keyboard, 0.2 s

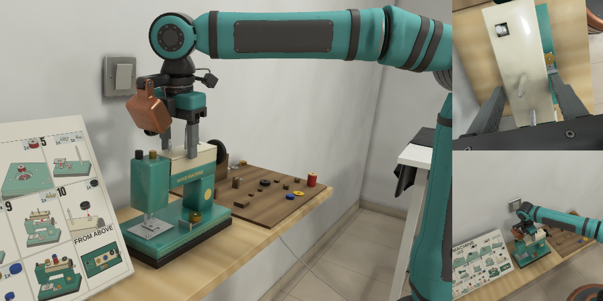R -81 211 753, 6 99 8, 82 0 -57, 60. Base. Camera 405, 2 27 96, 100 -7 0

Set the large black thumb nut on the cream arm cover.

> r26
